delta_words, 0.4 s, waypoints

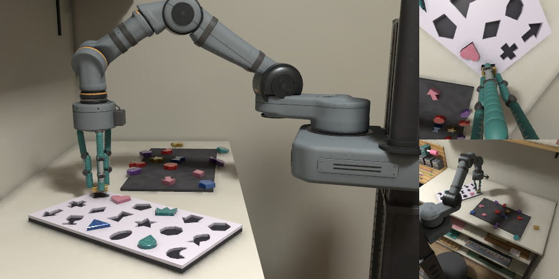R -272 326 1040, 1 100 0, -55 1 -83, 30. Base. Camera 1197, 0 20 98, 100 0 0

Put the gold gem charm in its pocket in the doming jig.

R down 15 near 1 tipaway 0 close 10 B500500500
